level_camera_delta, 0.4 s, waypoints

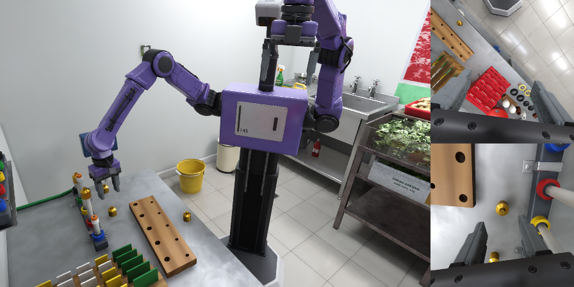R -368 594 765, 0 100 0, -65 0 -76, 50. L 176 123 622, 0 100 0, 96 0 -28, 94. Base. Camera 704, 2 44 90, 100 -4 0

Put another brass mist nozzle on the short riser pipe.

R500577499499481501500 L500500500 B500500500
